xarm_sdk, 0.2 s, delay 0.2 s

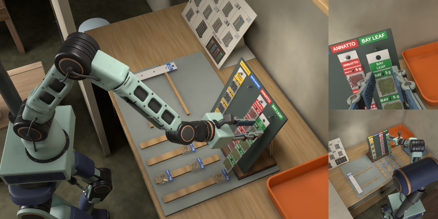R 715 -55 270, 85 27 -44, 31 -95 0, 36. Base. Camera 416 -723 1303, 2 60 -80, 100 -7 -3
arm.set_servo_cartesian([715.4, -54.5, 269.9, -179.6, -63.6, 17.4])
arm.set_gripper_position(220)
base.move(0.0, 0.0, 0.0)

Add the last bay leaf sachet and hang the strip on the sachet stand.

arm.set_servo_cartesian([714.3, -52.9, 270.5, -179.8, -63.5, 17.4])
arm.set_gripper_position(190)
base.move(0.1, 0.1, 0.0)
